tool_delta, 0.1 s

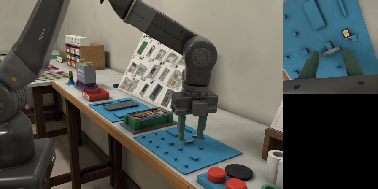R 133 305 694, -3 99 12, 98 0 21, 44. Camera 333, 0 27 96, 100 0 0

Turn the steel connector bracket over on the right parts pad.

R500500499501517491500
